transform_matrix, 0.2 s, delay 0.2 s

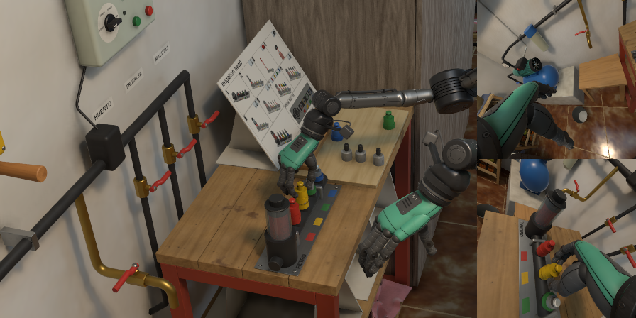R 581 -227 858, -1 -2 -100, 85 53 -2, 32, tips 15 23 124, 23 69 125, 6 70 125, -10 41 61, -21 39 56. L 427 305 1075, 0 0 -100, -99 -17 0, 96, tips 15 12 123, 21 -106 124, 4 -106 125, -13 -107 122, -28 -104 102. Base. Camera 594 1346 1970, 7 -84 -54, -99 -1 -11
right matrix: -0.534 0.845 -0.010 0.581 0.845 0.534 -0.024 -0.227 -0.015 -0.022 -1.000 0.858; gripper: 0.032; thumb: 0.015 0.023 0.124; index: 0.023 0.069 0.125; middle: 0.006 0.070 0.125; ring: -0.010 0.041 0.061; little: -0.021 0.039 0.056
left matrix: 0.166 -0.986 -0.004 0.427 -0.986 -0.166 0.004 0.305 -0.004 0.003 -1.000 1.075; gripper: 0.096; thumb: 0.015 0.012 0.123; index: 0.021 -0.106 0.124; middle: 0.004 -0.106 0.125; ring: -0.013 -0.107 0.122; little: -0.028 -0.104 0.102
base: 0.000 0.000 0.000

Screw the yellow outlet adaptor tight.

right matrix: -0.994 0.109 0.025 0.583 0.109 0.994 0.006 -0.227 -0.024 0.009 -1.000 0.858; gripper: 0.031; thumb: 0.014 0.023 0.124; index: 0.023 0.070 0.126; middle: 0.006 0.070 0.126; ring: -0.010 0.041 0.064; little: -0.021 0.039 0.059
left matrix: 0.165 -0.986 -0.005 0.428 -0.986 -0.165 0.004 0.305 -0.004 0.004 -1.000 1.075
